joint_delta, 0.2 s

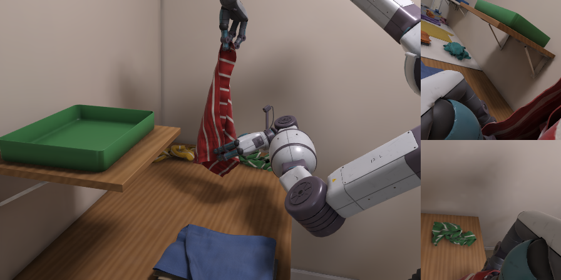R joints 149 34 -127 86 116 -110 162, 695 -283 561, 11 12 -99, -56 -81 -16, 0, tips 21 48 154, 30 63 155, 6 61 154. L joints 61 -4 -77 88 -27 -114 157, 691 -213 197, 86 -16 -49, -20 -98 -4, 0, tips 21 -48 154, 31 -63 155, 6 -61 155. Torso joints 525. Base. Camera 468 974 669, 20 -92 -33, -97 -23 4

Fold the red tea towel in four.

R509513500525465504461500t502518494i499488495m501497498 L508522494534509497460500t502483494i499512495m500505497
